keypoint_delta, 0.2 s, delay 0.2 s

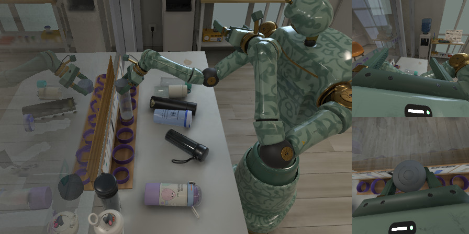R -245 834 1042, -71 70 -12, -18 -2 98, 66. L 199 442 896, -32 7 94, 91 28 29, 110. Base. Camera 1074, 1 70 71, 100 -2 0

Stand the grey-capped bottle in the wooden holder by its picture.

R498525500497500509501500489 L501500500
